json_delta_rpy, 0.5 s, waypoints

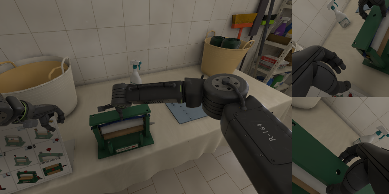R 573 82 214, 0 0 -100, 98 21 0, 52, tips 13 7 105, 20 72 105, 5 72 105, -9 36 47, -19 35 43. L 467 299 280, 1 0 -100, -97 25 0, 24, tips 12 -21 104, 20 -57 105, 5 -58 105, -9 -33 55, -18 -33 50. Base. Camera 140 -4 660, 77 -6 -63, -7 -100 0

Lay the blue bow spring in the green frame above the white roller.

{"right": {"position": {"x": -0.4, "y": 0.3, "z": -16.6}, "rotation": {"roll": 0.2, "pitch": -0.7, "yaw": -0.2}, "grip": 0.47, "thumb": {"thumb_x": 3.5, "thumb_y": 33.0, "thumb_z": -7.9}, "index": {"index_x": -1.2, "index_y": -17.3, "index_z": -2.1}, "middle": {"middle_x": 0.0, "middle_y": -16.3, "middle_z": -3.2}, "ring": {"ring_x": -0.2, "ring_y": 0.2, "ring_z": -0.1}, "little": {"little_x": 0.3, "little_y": 0.0, "little_z": -0.1}}, "left": {"position": {"x": -0.3, "y": -0.1, "z": 0.2}, "grip": 0.30, "thumb": {"thumb_x": 0.1, "thumb_y": 0.2, "thumb_z": 0.0}, "index": {"index_x": 0.0, "index_y": -0.1, "index_z": 0.0}, "middle": {"middle_x": -0.1, "middle_y": 0.7, "middle_z": 0.0}, "ring": {"ring_x": -0.1, "ring_y": 0.0, "ring_z": 0.0}, "little": {"little_x": 0.3, "little_y": 0.0, "little_z": 0.1}}, "base": {"forward": 0.2, "left": -0.2, "turn_left": 0.0}}
